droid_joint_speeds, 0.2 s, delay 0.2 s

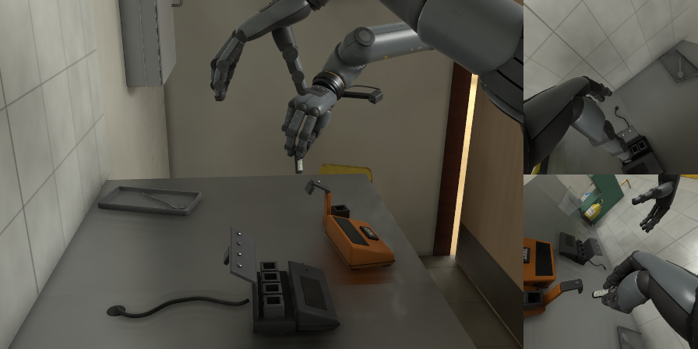R joints 60 118 -55 122 156 -35 -64, 518 -290 147, 37 22 -90, 46 80 39, 6, tips 16 33 124, 24 56 125, 6 55 124, -14 43 56. L joints 114 30 -63 58 -105 93 -129, 597 -91 311, 0 0 -100, -100 0 0, 96, tips 17 13 122, 29 -106 123, 6 -107 125, -18 -107 121. Torso joints 580. Camera 635 720 481, -4 -94 -35, -100 5 -1

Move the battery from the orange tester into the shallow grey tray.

[-0.03, -0.53, -0.16, -0.36, -1.32, 0.48, 1.85, 1.00, 0.000, 0.000, 0.000, 0.000, 0.000, 0.000, 0.000, 0.000, 0.000, 0.000, 0.000, 0.000, 0.00, 0.01, 0.00, 0.01, 0.00, 0.00, 0.00, 0.00, 0.000, 0.000, 0.000, 0.000, 0.000, 0.000, 0.000, 0.000, 0.000, 0.000, 0.000, 0.000, 0.000]
